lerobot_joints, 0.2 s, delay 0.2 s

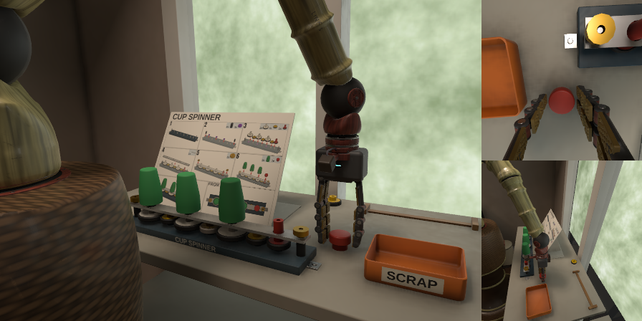R joints 51 34 31 88 -1 28 -38, 394 -450 31, -1 0 -100, 22 97 0, 53. Torso joints 259. Camera -302 -488 338, 92 33 -21, 33 -94 -4
{"j1.pos": 51.0, "j2.pos": 33.6, "j3.pos": 30.5, "j4.pos": 87.8, "j5.pos": -0.6, "j6.pos": 27.9, "j7.pos": -37.5, "grip.pos": 40, "t1.pos": 258.8}

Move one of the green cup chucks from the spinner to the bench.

{"j1.pos": 51.1, "j2.pos": 32.9, "j3.pos": 30.4, "j4.pos": 88.1, "j5.pos": -0.6, "j6.pos": 28.2, "j7.pos": -37.6, "grip.pos": 42, "t1.pos": 258.8}
